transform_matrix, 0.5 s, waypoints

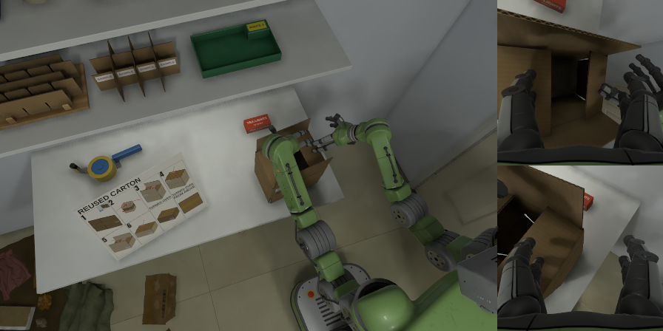R 687 -14 222, 56 38 -74, 55 -83 -1, 126, tips 19 -75 146, 18 74 147, -18 74 147, -18 -71 148. L 664 136 255, 34 -44 -83, 5 -87 48, 126, tips 19 74 146, 18 -74 147, -18 -81 144, -18 74 147. Base. Camera 187 501 1335, 39 -16 -91, -35 -93 1
right matrix: 0.618 0.554 0.558 0.687 0.406 -0.833 0.377 -0.014 0.673 -0.007 -0.739 0.222; gripper: 0.126; thumb: 0.019 -0.075 0.146; index: 0.018 0.074 0.147; middle: -0.018 0.074 0.147; ring: -0.018 -0.071 0.148
left matrix: 0.940 0.053 0.338 0.664 0.208 -0.874 -0.439 0.136 0.272 0.483 -0.832 0.255; gripper: 0.126; thumb: 0.019 0.074 0.146; index: 0.018 -0.074 0.147; middle: -0.018 -0.081 0.144; ring: -0.018 0.074 0.147
base: 0.000 0.000 0.000

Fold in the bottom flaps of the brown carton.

right matrix: 0.623 0.543 0.563 0.680 0.403 -0.840 0.364 -0.061 0.671 0.001 -0.742 0.249; thumb: 0.018 -0.074 0.147; ring: -0.018 -0.078 0.145
left matrix: 0.947 0.057 0.317 0.666 0.178 -0.914 -0.365 0.130 0.269 0.402 -0.875 0.233; thumb: 0.018 0.075 0.147; middle: -0.018 -0.066 0.149
